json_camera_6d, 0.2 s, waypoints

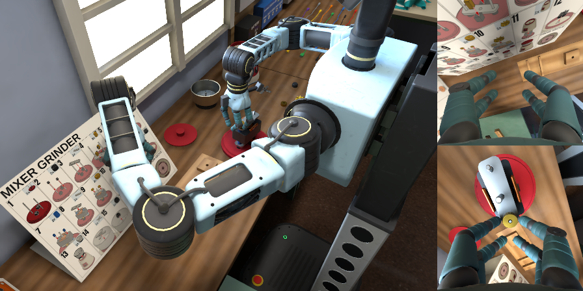R 55 -68 1035, 1 71 70, 52 60 -61, 28, tips 18 -22 131, 19 22 131, -19 13 128, -19 -13 128. L -215 53 820, 1 71 70, 76 -46 46, 43, tips 19 30 131, 19 -30 131, -19 -29 131, -19 30 131. Base. Camera 815, 0 -71 -70
{"right": {"position": [0.055, -0.068, 1.035], "rotation": [0.857, -0.365, 0.363, 0.515, 0.599, -0.613], "gripper": 0.028, "thumb": [0.018, -0.022, 0.131], "index": [0.019, 0.022, 0.131], "middle": [-0.019, 0.013, 0.128], "ring": [-0.019, -0.013, 0.128]}, "left": {"position": [-0.215, 0.053, 0.820], "rotation": [-0.654, -0.525, 0.545, 0.757, -0.465, 0.460], "gripper": 0.043, "thumb": [0.019, 0.030, 0.131], "index": [0.019, -0.030, 0.131], "middle": [-0.019, -0.029, 0.131], "ring": [-0.019, 0.030, 0.131]}, "base": [0.000, 0.000, 0.000]}

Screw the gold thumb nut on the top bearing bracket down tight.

{"right": {"position": [0.064, -0.063, 1.028], "rotation": [0.342, -0.661, 0.668, 0.940, 0.236, -0.247], "gripper": 0.028, "thumb": [0.019, -0.022, 0.131], "index": [0.019, 0.022, 0.131], "middle": [-0.019, 0.021, 0.130], "ring": [-0.019, -0.021, 0.130]}, "left": {"position": [-0.215, 0.053, 0.820], "rotation": [-0.654, -0.525, 0.545, 0.757, -0.464, 0.460], "gripper": 0.043, "thumb": [0.019, 0.030, 0.131], "index": [0.019, -0.030, 0.131], "middle": [-0.019, -0.029, 0.131], "ring": [-0.019, 0.030, 0.131]}, "base": [0.000, 0.000, 0.000]}
